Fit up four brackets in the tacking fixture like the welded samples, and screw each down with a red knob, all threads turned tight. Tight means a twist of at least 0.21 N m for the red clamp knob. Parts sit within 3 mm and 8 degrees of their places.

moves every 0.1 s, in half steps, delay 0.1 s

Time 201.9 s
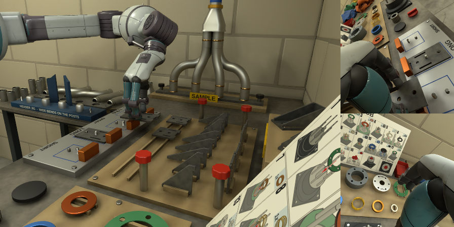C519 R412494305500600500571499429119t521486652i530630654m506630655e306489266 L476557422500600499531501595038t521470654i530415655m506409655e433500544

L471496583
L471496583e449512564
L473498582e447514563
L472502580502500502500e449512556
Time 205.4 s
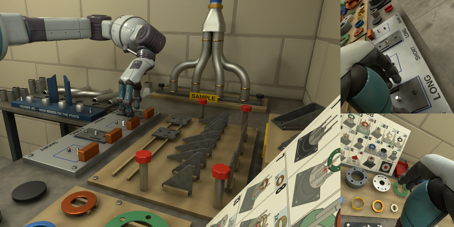C519 R412494305500600500571499429119t521486652i530630654m506630655e306489266 L467565453499600500531500595051t521478653i530406654m506407654e414503567

L552476427500500500500
L566496406
L569504402500498498500e569494410
L567506402
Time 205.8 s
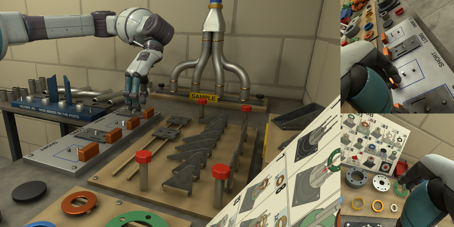C519 R412494305500600499571499429119t521486652i530630654m506630655e306489266 L476559441499600500531501595050t521477653i530406654m506407654e424499556

L566508404
L568504404
L564508409498498498500
L546524432
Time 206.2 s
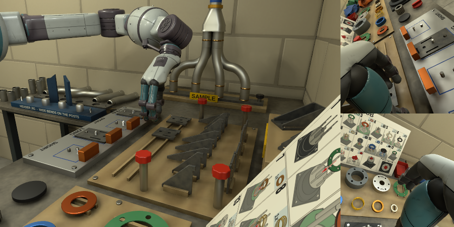C519 R412494305500600499571499429119t521486652i530630654m506630655e306490266 L491560419499600499530501595050t521477653i530406654m506407654e440498531

L528536462
L512528488
hold
hold
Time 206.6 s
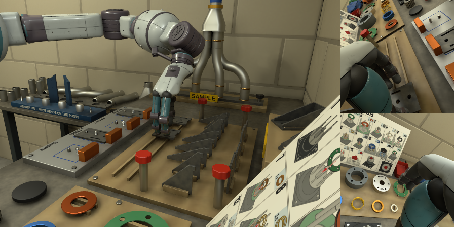C519 R413494305500600500571499429119t521486652i530630654m506630655e306490266 L497565411499600499530501595050t521477653i530406654m506407654e443499525

hold
L500510500
L500518500500502500500
L498516500
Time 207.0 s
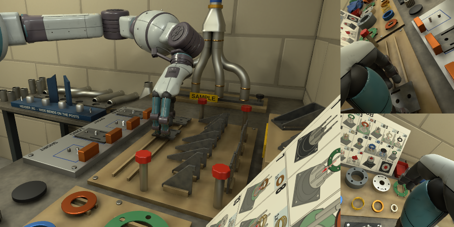C519 R412494305501600500571499429119t521486652i530630654m506630655e306490266 L497565411500600499530501595050t521477653i530406654m506407654e442500525

hold
hold
hold
Lt501498500i500501500m500502500
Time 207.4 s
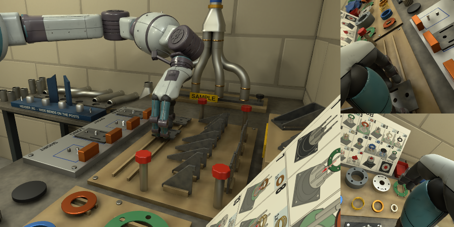C519 R412494305500600500571499429119t521486652i530630654m506630655e306490266 L496567411500600499531501595050t521478653i530406654m506407654e443500525

Lt501495500i500504500m500505500
Lm499500500
Li500504500m500499500
L500504502500500500500t500495500i500504500
hold
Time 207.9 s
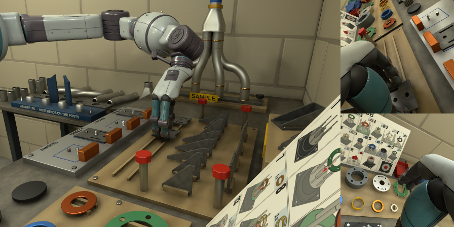C519 R412494305501600500571499429119t521486652i530630654m506630655e306490266 L496567411500600499531501595046t521475653i530411654m506407655e443500525

Lt500495500i500504500
L502504500t500495500i500504500
Lt500495500i500504500
Lt500495500i500499500
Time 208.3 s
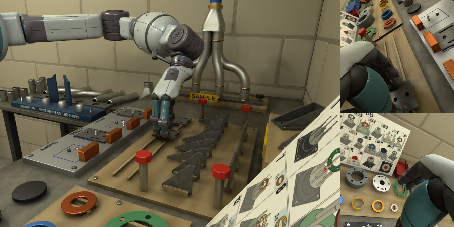C519 R412494305501600500571499429119t521486652i530630654m506630655e306490266 L496567411500600499531501595041t521471653i530414655m506407655e443500525

Lt500495500
Lt501495500
Lt500495500
Lt500495500
Lt500497499i499502500
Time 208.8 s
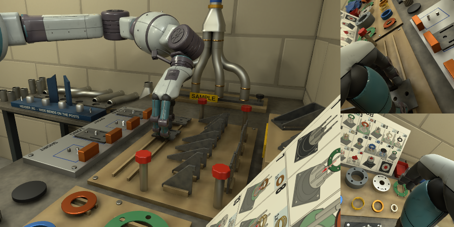C519 R412494305501600500571499429119t521486652i530630654m506630655e306490266 L496566411500600499531501595038t521467654i530411655m506405655e443500525

Lt501493498i499505499m500504499
Lt501489497i500508499m500506499
Lt501488497i500509498
hold
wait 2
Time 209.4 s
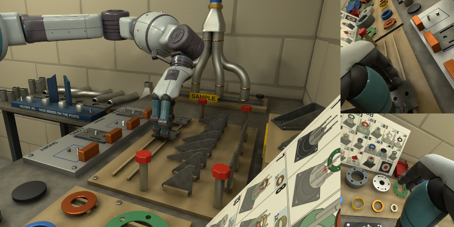C519 R412494305501600500571499429119t521486652i530630654m506630655e306490266 L496566411501600499531501595038t521468653i530412655m506406655e443500525

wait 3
L500504500
L500500500
L500492500
L500482500
L500472500e498496502
L500468500
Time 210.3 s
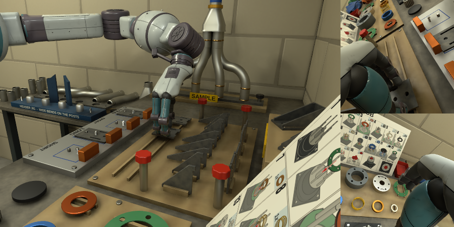C519 R413494305500600500571499429119t521486652i530630654m506630655e306490266 L496564411500600499531501595038t521468654i530412655m506406655e443500525

L500476500
hold
hold
hold
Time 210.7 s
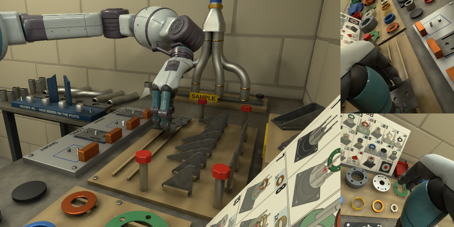C519 R412494305500600500571499429119t521486652i530630654m506630655e306489266 L496561411500600499531501595038t521468654i530412655m506406655e442499525

L482496491
L460492481
L435490469
L422490464500502500500
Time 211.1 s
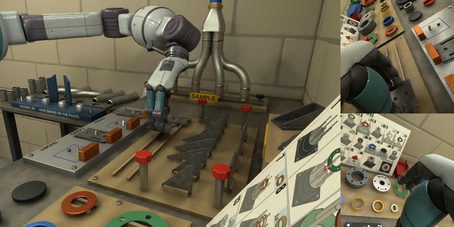C519 R413494305500600500571499429119t521486652i530630654m506630655e306489266 L491560409500600499531501595038t521468654i530412655m506406655e442498526

L415492459
L415494459
L417494458
L417492460e501492496
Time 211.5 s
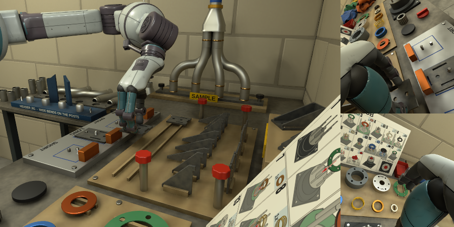C519 R412494305500600500571499429119t521486652i530630654m506630655e306489266 L474559401500600499531501595038t521468654i530412655m506406655e441495527

L415494461500502502500
L415494461
L415492459
L417494458500500500500
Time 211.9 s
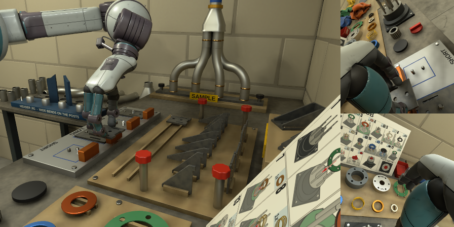C519 R412494305500600500571499429119t521486652i530630654m506630655e306489266 L457557392500600500532500595038t521468654i530412655m506406655e442492525

L417498460
L426502463e507490474
L455516476
L484530489500500502500
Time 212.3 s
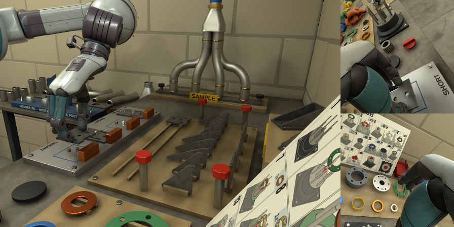C519 R412494305500600500571499429119t521486652i530630654m506630655e306489266 L441558384500600500532500595038t521468654i530412655m506406655e443488520

L504524497
hold
hold
hold
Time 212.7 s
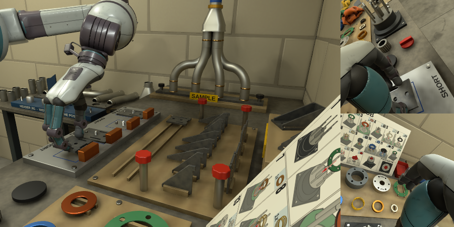C519 R413494305500600500571499429119t521486652i530630654m506630655e306490266 L441562384500600500532500595038t521468654i530412655m506406655e444489518

hold
hold
L504506499500500498500
L504510497
L504516497
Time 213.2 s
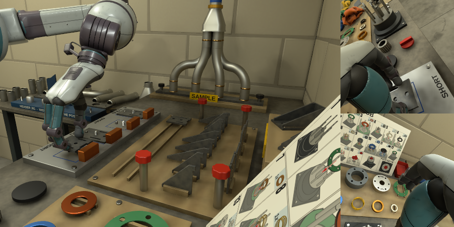C519 R412494305500600500571499429119t521486652i530630654m506630655e306490266 L441562383500600500532500595038t521468654i530412655m506406655e444489518

L502518498
L500520500
L500520500
L500514500
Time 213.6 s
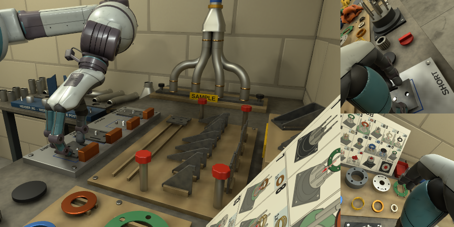C519 R412494305500600500571499429119t521486652i530630654m506630655e306490266 L442565383500600500532500595038t521468654i530412655m506406655e444491517

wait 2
Lt501489498i500506499m500504499
Lt501497498i500502499m500502499
Lt500506500i500497500m500501500
Lt500509500i500495500
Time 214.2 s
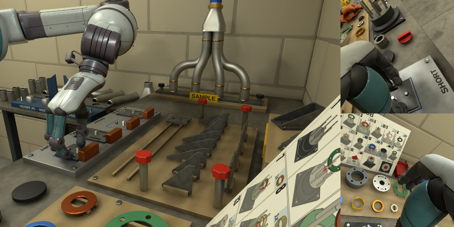C519 R412494305500600500571499429119t521486652i530630654m506630655e306490266 L442567383500600500532500595038t521468653i530412654m506406655e444491517

Lt500510500i500494500
Lt500508500i500495500m500499500
L500502500t500503500i500499500
Lt500499500
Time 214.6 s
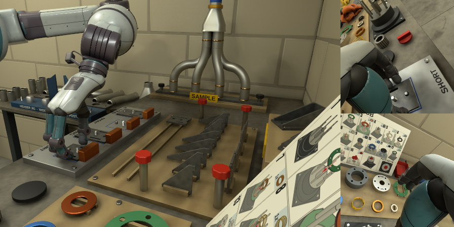C519 R412494305500600500571499429119t521486652i530630654m506630655e306490266 L442567383500600500532500595051t521478653i530406654m506407655e444491517

L500486502
L503460504
L521448516
L550458542
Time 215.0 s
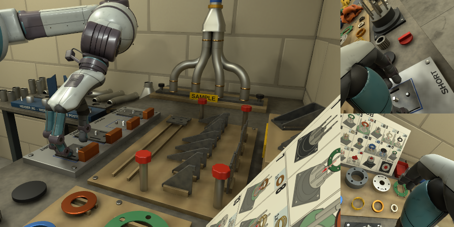C519 R413494305500600500571499429119t521486652i530630654m506630655e306490266 L442564383500600500532500595050t521477653i530407654m506406655e444490518

L577480563e484520554
L587496573
L589504575
L589504573500498500500
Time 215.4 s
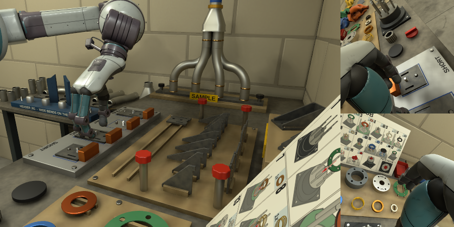C519 R412494305501600500571499429119t521486652i530630654m506630655e306489266 L455558394501600500532500595050t521477653i530407654m506406655e441492527

L587504573
L587504573
L589504573e488520525
L589504573
